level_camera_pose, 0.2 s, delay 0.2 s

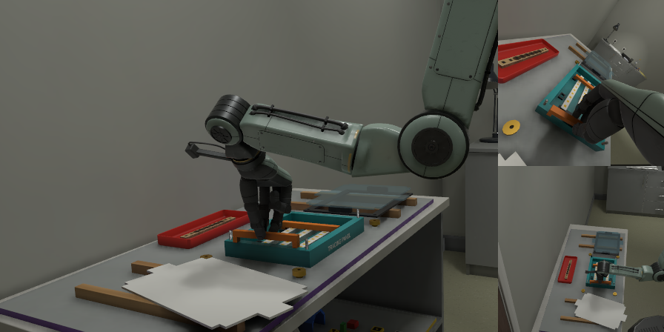R 13 290 1089, 0 100 0, 54 0 84, 8, tips 19 42 149, 32 68 150, 8 70 150, -14 50 69. Base. Camera 370, -1 15 99, 100 6 0
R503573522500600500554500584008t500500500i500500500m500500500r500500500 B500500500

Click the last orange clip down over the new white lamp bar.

R505571524500600500554500584000t503525491i497486495m499490495r500502499
